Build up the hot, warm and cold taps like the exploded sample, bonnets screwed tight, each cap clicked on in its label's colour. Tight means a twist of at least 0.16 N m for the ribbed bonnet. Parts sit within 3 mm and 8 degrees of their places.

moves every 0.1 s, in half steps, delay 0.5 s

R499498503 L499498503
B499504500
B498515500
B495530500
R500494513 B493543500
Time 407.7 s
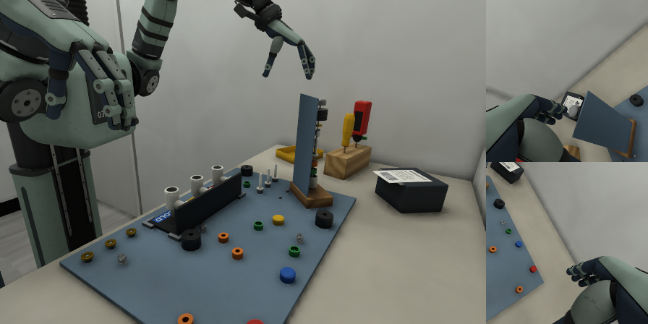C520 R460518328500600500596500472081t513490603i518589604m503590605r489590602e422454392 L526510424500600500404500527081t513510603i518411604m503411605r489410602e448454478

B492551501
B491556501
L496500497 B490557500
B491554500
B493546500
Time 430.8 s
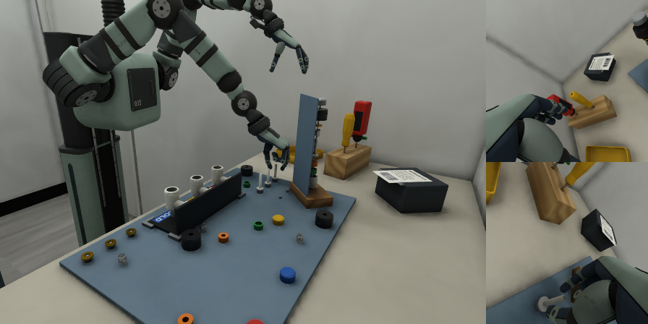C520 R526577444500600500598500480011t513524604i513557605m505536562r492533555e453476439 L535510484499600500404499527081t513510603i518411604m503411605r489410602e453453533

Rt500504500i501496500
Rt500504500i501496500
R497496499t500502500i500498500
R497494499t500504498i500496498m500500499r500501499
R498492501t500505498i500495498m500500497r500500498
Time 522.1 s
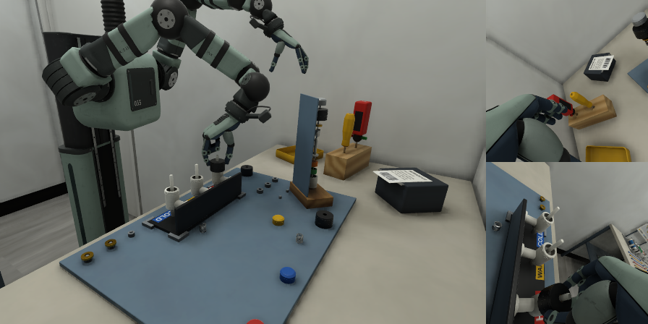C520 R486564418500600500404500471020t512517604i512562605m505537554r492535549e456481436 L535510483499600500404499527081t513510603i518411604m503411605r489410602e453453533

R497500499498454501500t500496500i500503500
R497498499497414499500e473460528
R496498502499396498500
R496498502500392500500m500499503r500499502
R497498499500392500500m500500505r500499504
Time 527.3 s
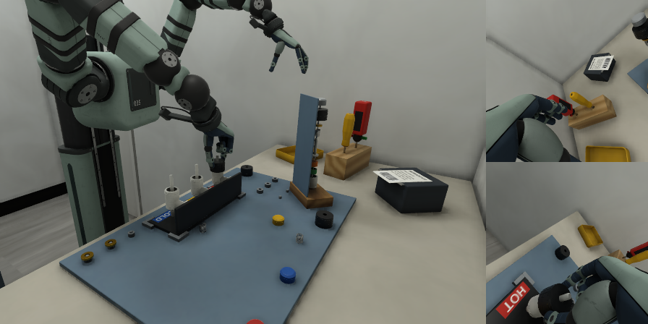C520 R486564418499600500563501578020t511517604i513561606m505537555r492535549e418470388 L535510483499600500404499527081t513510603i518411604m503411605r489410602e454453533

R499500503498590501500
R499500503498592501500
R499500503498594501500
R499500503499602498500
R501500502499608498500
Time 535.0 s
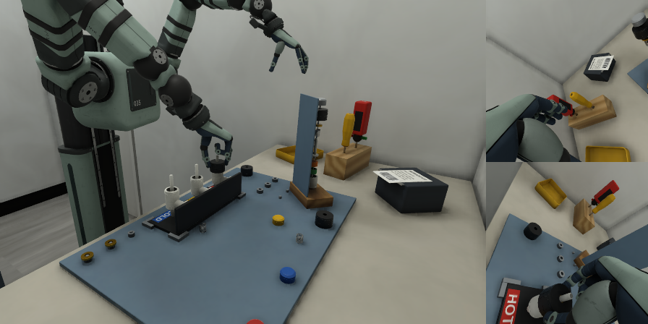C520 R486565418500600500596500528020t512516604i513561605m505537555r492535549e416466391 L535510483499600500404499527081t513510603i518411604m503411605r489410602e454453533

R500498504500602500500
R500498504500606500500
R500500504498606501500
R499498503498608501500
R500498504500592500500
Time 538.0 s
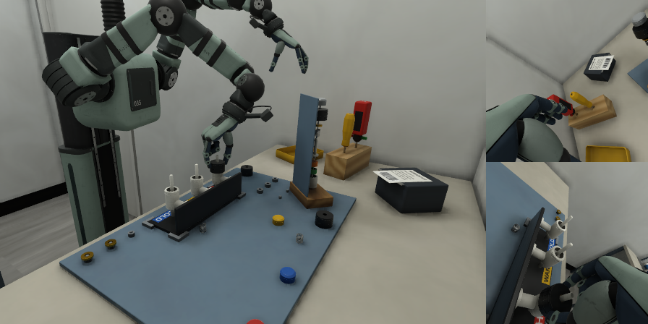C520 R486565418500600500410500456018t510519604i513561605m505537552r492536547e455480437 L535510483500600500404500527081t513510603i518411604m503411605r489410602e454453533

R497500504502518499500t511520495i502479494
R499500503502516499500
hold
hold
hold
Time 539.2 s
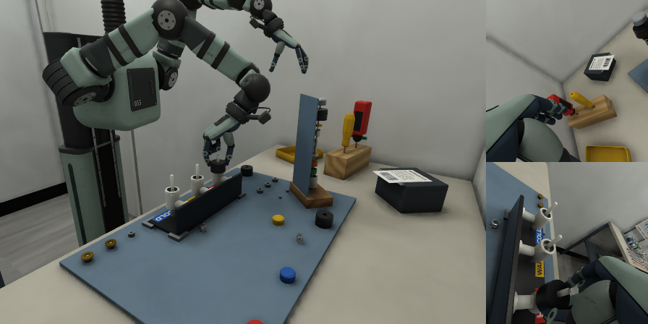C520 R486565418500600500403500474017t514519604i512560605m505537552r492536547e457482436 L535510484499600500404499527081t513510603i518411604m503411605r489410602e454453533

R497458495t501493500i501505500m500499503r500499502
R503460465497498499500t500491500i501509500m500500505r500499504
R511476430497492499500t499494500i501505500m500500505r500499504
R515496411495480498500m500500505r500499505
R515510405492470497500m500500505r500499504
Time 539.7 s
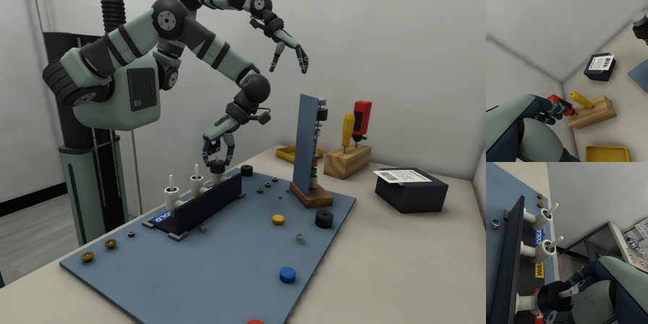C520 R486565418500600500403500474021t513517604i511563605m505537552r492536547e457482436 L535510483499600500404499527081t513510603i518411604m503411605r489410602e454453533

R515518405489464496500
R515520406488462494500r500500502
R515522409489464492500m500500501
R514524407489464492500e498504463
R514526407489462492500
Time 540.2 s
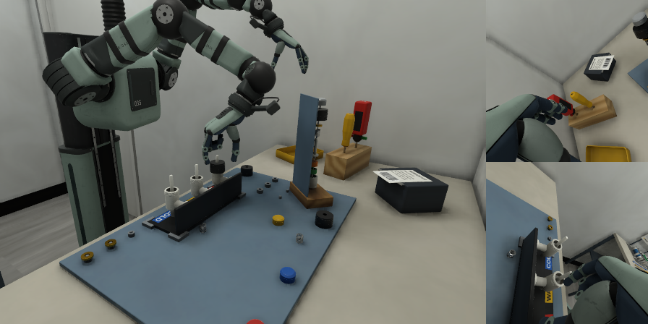C520 R489558402501600497407500464032t513509604i513570605m505537559r492534553e456481438 L535510484499600500404499527081t513510603i518411604m503411605r489410602e453453533

R515526406491462491500
R515526406491464491500
R514526407493464490500
R514526407493462490500
R514526407492462488500
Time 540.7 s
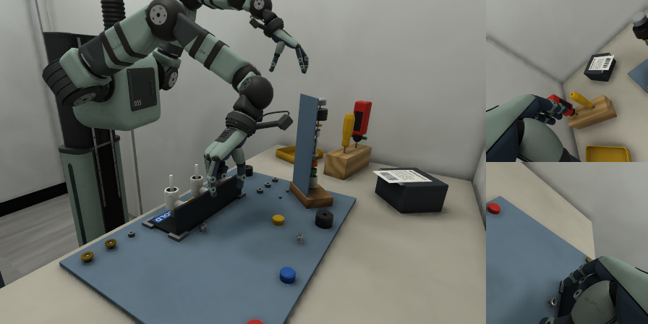C520 R495565376508599490424500435033t513508604i513570605m505537562r492534555e457483429 L535510483500600500404500527081t513510603i518411604m503411605r489410602e453453533

R515524406494462487500
R516522408496464486500
R515524409497468488500
R515522411496472491500
R513518425497482495500
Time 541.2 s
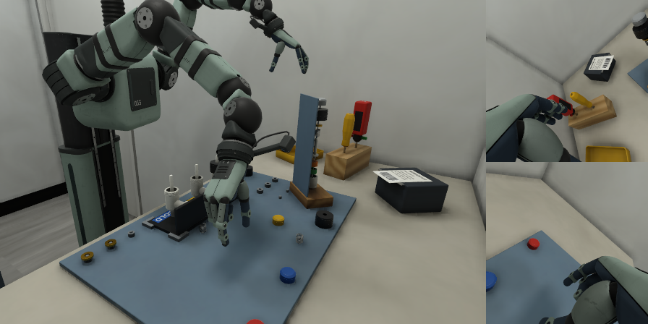C520 R500572351520597489451500413033t513508604i513570605m505537562r492534555e455486416 L535510483499600500404499527081t513510603i518411604m503411605r489410602e453453533

R508514447
R503508474
hold
R499496503
hold
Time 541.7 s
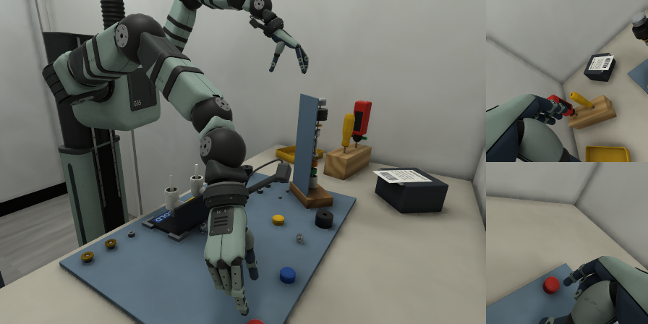C520 R505578326531595493479500402033t513508604i513570605m505537562r492534555e451495399 L535510483500600500404500527081t513510603i518411604m503411605r489410602e453453533

R498500501t500502500i500499500
R499510498t500506500i500495500
R502520495t500509500i500492500
R501522497499500498500t500511500i500490500
R499516503t500510500i500489500
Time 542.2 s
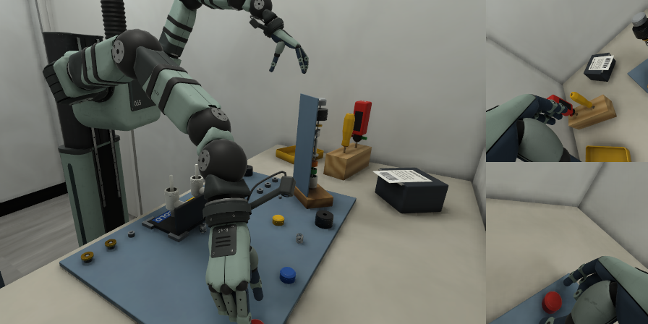C520 R506580320531595494480500402033t513508604i513570605m505537562r492534555e451502395 L535510483500600500404500527081t513510603i518411604m503411605r489410602e453453533

R497506504t500502499i500496499
R497500504t500499500i500499500
Rt500499500i500498500
Rt500504499i500494499r500500499
Rt500509498i501490497m500500497r500500497
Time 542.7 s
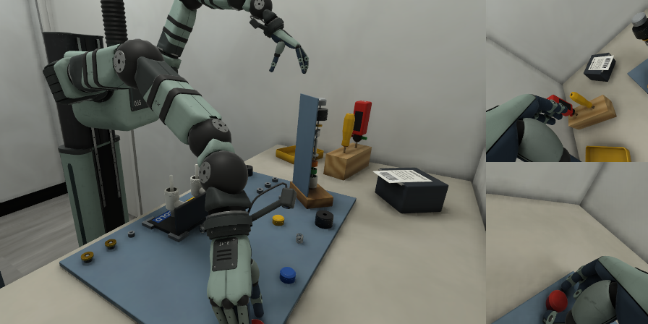C520 R507585319532595493480500402018t513518605i513561606m505537562r492534555e451506394 L535510483499600500404499527081t513510603i518411604m503411605r489410602e453453533

Rt500499500i500499500m500500501r500500501
Rt500503500i500497500m500500501r500500501
Rt501508499i501493499m500500499r500500499
Rt501512498i502489497
R499494503m500500497
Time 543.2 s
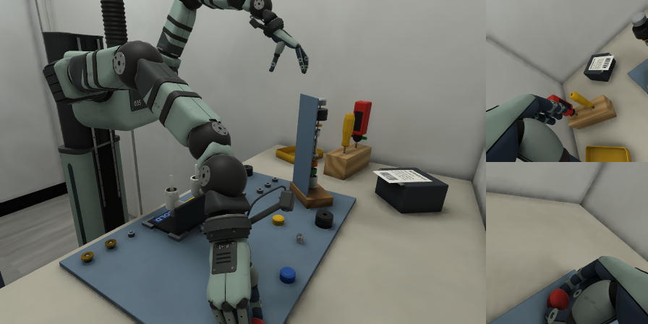C520 R507585319532594493480500402013t513520604i513556605m506537562r492534555e451507394 L535510483500600500404499527081t513510603i518411604m503411605r489410602e453453533

R498476505t501511498i502488497m500500497r500500498
R496458511r500500498
R492446535500494500500t501512497i501489497m500500497r500500498
R484442560500488500500t501511497i501490497r500500498
R482446579500478500500t501509498i501492498m500500497r500500498
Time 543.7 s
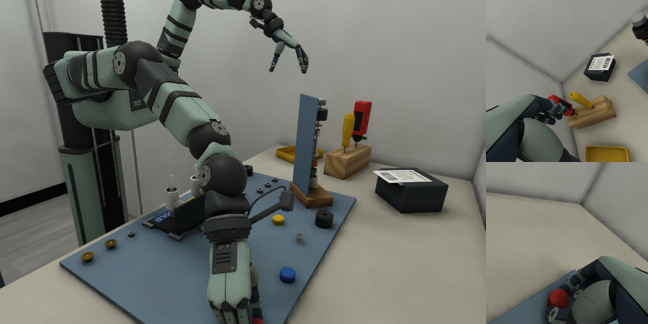C520 R507585319532594493480500402012t513521604i513555605m506537560r492534553e451507394 L535510483500600500404499527081t513510603i518411604m503411605r489410602e453453533

R479454587500470500500t501507498i501493498r500500498e476414538
R478462590500466500500m500500498r500501498
R479468592501464502500i500494498
R482470593501464502500t500509498i501492498r500501499
R482470593500464500500t500511498i501489497r500501499
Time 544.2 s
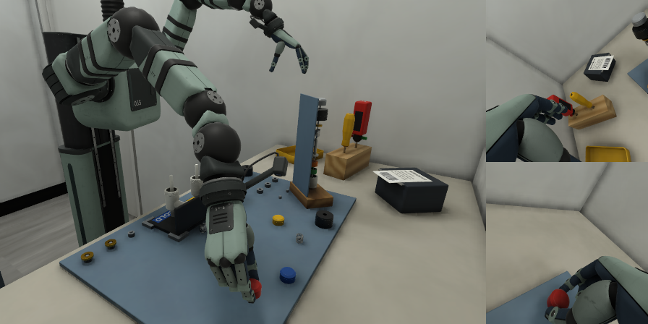C520 R505573328533594495486500401012t513521604i513555605m506537556r492534550e449493398 L535510483499600500404499527081t513510603i518411604m503411605r489410602e453453533

R480470594500464500500i502489497m500501499
R480470594500464500500
R480472594500464500500t501511497
R480472594501464502500
R482472593503464501500t501510498i501490498
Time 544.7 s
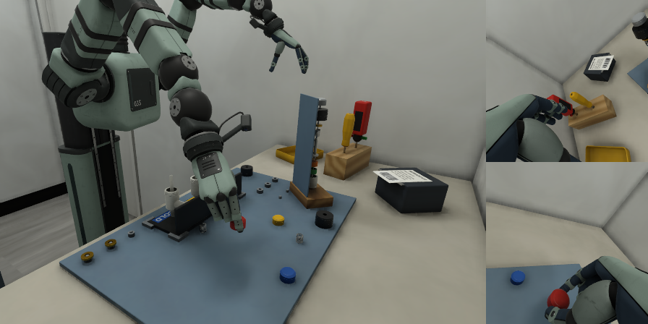C520 R500564353532595506519500402012t513521604i513555605m506537554r492535548e440471408 L535510483499600500404499527081t513510603i518411604m503411605r489410602e453453533

R482474593502466499500r500501499
R480478594500466500500i501490497
R481478595500464500500t500508498i501492497
R481480595500464500500t500506499i501494498m500500501r500499501
R479484592500466500500t500505499i501495499m500499502r500499502
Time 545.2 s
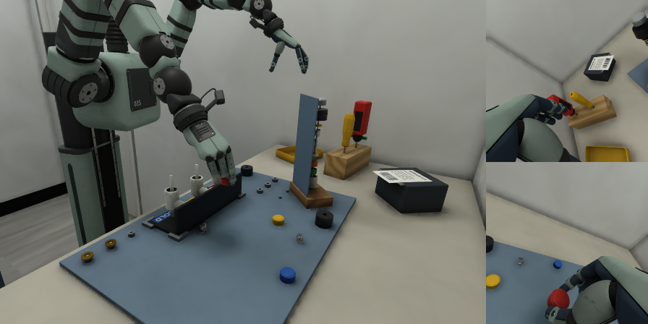C520 R494556379528595516551500414012t513522604i513555605m506538553r492536547e429458416 L535510483499600500404499527081t513510603i518411604m503411605r489410602e454453533

R481490582500478500500t500508498i501492498
R487496566t501510497i502490497
R491500546t501510498m500501499r500500499
R495502527i502489497
R496504511t501511497
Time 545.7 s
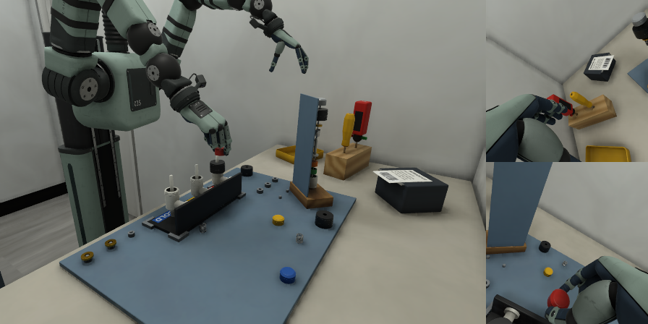C520 R489551405521595524576499435013t513521605i513555605m506538553r492536547e418451424 L535510483499600500404499527081t513510603i518411604m503411605r489410602e454453533

R496502502503498501500t501512497r500501499
Rm500500499
R498498501500500500500i501489497
hold
hold
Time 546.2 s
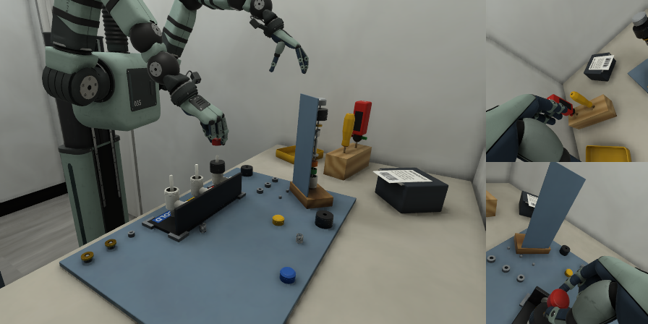C520 R486550418520595525580499440012t513521604i513554605m506538553r492536547e415449433 L535510484499600500404499527081t513510603i518411604m503411605r489410602e454453533

hold
hold
R497498499
R496498497
R497498499
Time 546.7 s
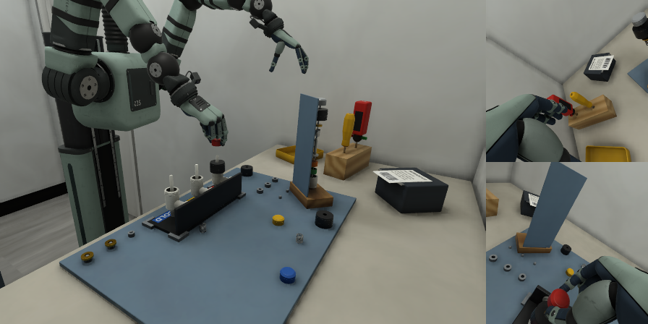C520 R486550418519595526580500440012t513522604i513555605m506538553r492537547e415449432 L535510483499600500404499527081t513510603i518411604m503411605r489410602e454453533

hold
hold
R500512500
R501526497
R501530497
R499524498
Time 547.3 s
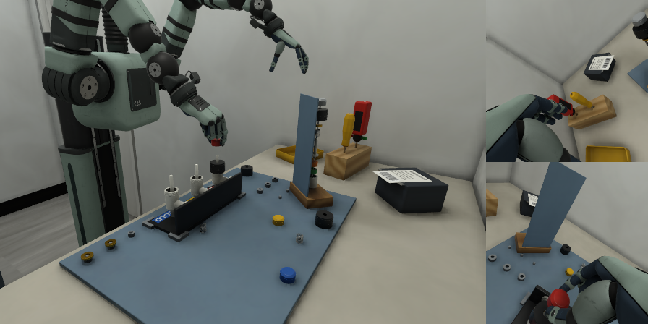C520 R486550418519595526580500440012t513522604i513555605m506538552r492537547e415449432 L535510483499600500404499527081t513510603i518411604m503411605r489410602e454453533

R498520501
R496514502
R496510502
R498510501
hold
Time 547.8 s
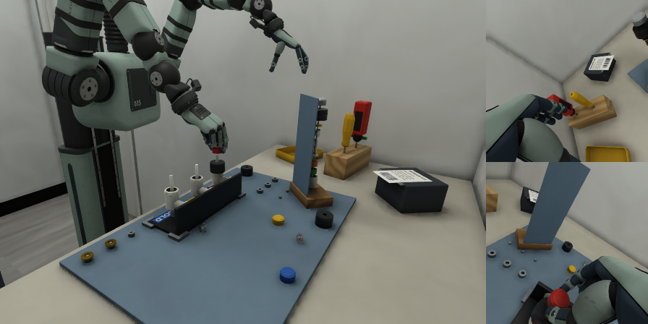C520 R487556417519595526580500440012t513522604i513555605m506538552r492537547e419451430 L535510483499600500404499527081t513510603i518411604m503411605r489410602e454453533

hold
hold
hold
hold
hold
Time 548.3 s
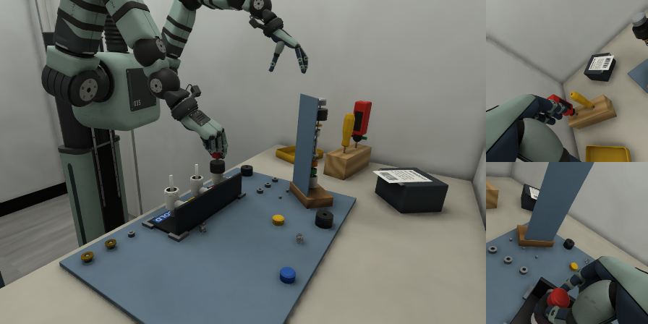C520 R486559417519595526580500440012t514522604i513555605m506538552r492537547e422452429 L535510483500600500404500527081t513510603i518411604m503411605r489410602e454453533

Rt500510498
R498500501t500505499i501495499
Rt500501500i500501500
R496500502t500500499
Rt500499500
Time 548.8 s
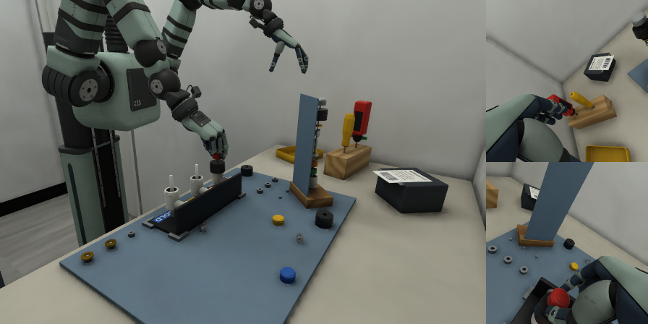C520 R486559417519595526580500440012t514522604i513555605m506538552r492537547e423452429 L535510483500600500404500527081t513510603i518411604m503411605r489410602e454453533

Rt500499500i500501500
R499500503498500501500t500498500
R501500506488502503500t500495500i500506500m500500501r500500501
R501502511477502508500t500492500i500509500m500499504r500499504
R500502513472502511500t500490500i500511500m500498506r500497505e520508579
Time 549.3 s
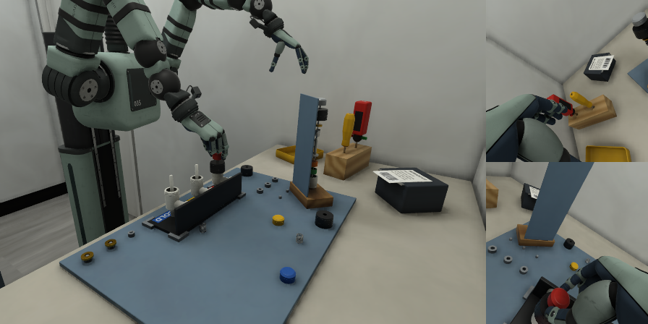C520 R486559417519595526580500440014t513520604i513557605m506538552r492537547e423452429 L535510483499600500404499527081t513510603i518411604m503411605r489410602e454453533

R501502515470502512500t500489500i500511500m500499506r500498506e516510566
R500504513472502511500m499500505e514512553
R501506511474502510500m499500504r500500503e515514541
R501508506484502508500r500500502e515512517
R499510503495500503500i500501500e515508495
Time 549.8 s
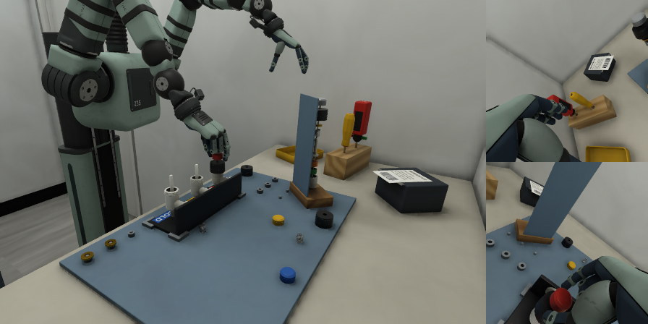C520 R486560418515598515580497440024t513514604i513564605m506537555r492536549e425453437 L535510483499600500404499527081t513510603i518411604m503411605r489410602e454453533

R496514500e516506483
R494514501e516506483
R495512503e515506484
R493516503e516508483
R493518503m501500502e516510482
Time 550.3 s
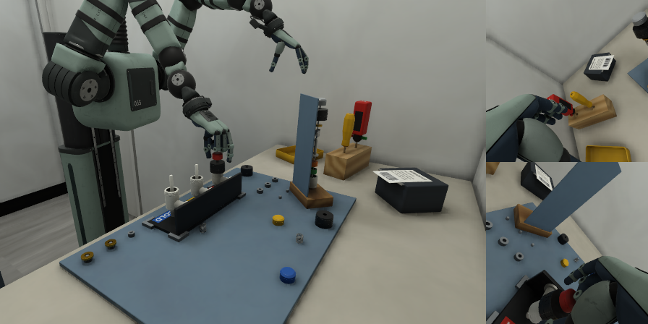C520 R487562421507600495580491440037t513505604i512573605m505536562r492534555e428455450 L535510484499600500404499527081t513510603i518411604m503411605r489410602e454453533

R493518503e514510482
Rm500500503e513508490
R492518502t499500500
Rm500500504
hold
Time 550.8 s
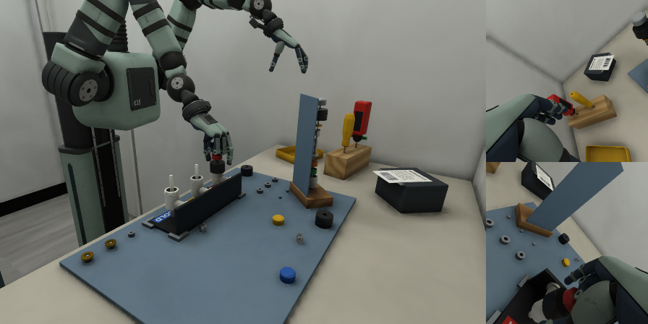C520 R487563421508599494580490441038t513505604i512573605m505537560r492534555e431456446 L535510484500600500404500527081t513510603i518411604m503411605r489410602e454453533

R494514501t500502500i500499500
R496506502t500506500i500496500m500499503e502502486
R497494499504500503500t500509500i500492500m500499502e494496474
R498486492505500506500t500511500i500490500e486490460
R498480487509500509500t500511500i500489500e481488449
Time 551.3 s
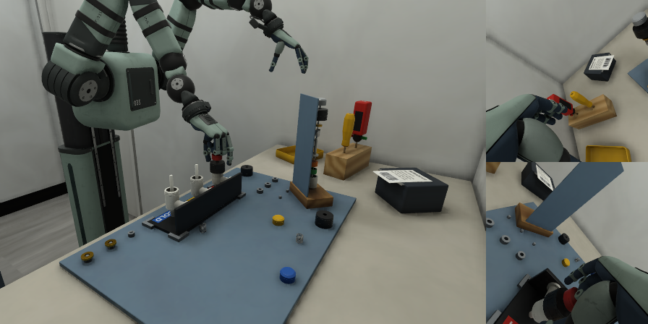C520 R487564421508599493580489441038t512505604i512573605m505537560r492534555e431456444 L535510484500600500404500527081t513510603i518411604m503411605r489410602e454453533

R497478488509500509500t500509500i500489500e479488455
R496482491507500506500t500507500i500494500
R497490495504500503500t500502500i500496500
hold
Ri500496499m500500499
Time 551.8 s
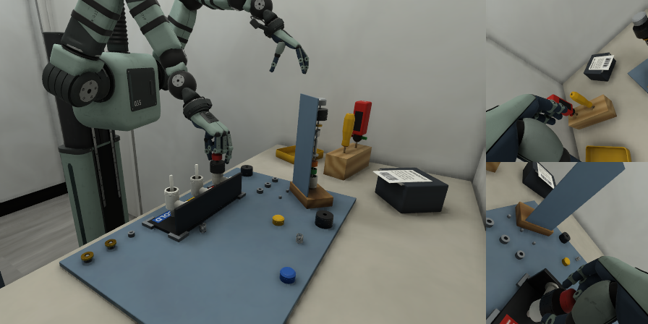C520 R487562420504600496580494440023t513515604i512564606m506536562r492534555e429455439 L535510483499600500404499527081t513510603i518411604m503411605r489410602e454453533

Rt500502499i500495499r500500499
Rm500500498
Rr500500498
Rt500502500
hold
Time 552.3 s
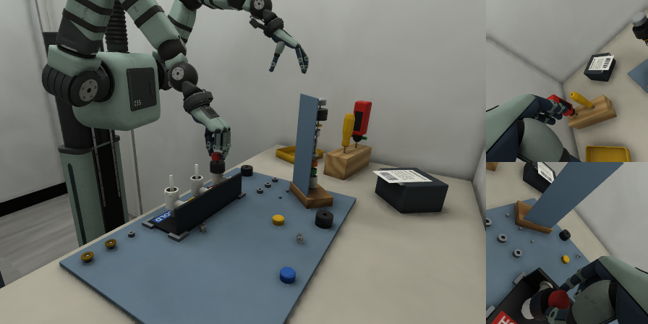C520 R486559418500600500580500440013t513520605i512557606m506536562r492534555e425453432 L535510483499600500404499527081t513510603i518411604m503411605r489410602e454453533

R498496501
R498492501
R498492501
R498492501
hold
